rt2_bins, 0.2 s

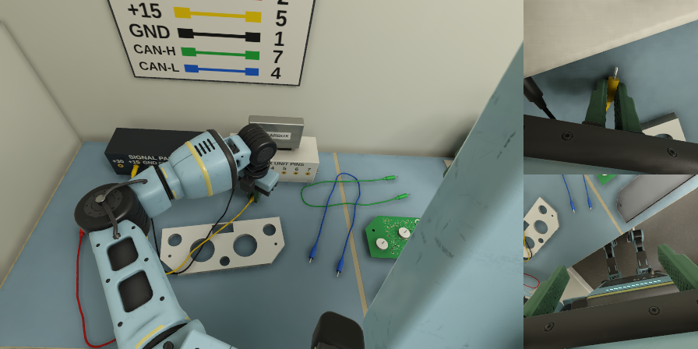R 364 28 439, 0 0 -100, 0 -100 0, 110. L 517 368 12, 0 0 -100, -20 -98 0, 11. Base. Camera 118 225 662, 58 18 -79, 36 -93 5

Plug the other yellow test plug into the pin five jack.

0 128 128 128 128 128 128 0 128 128 146 127 128 129 254 128 128 128
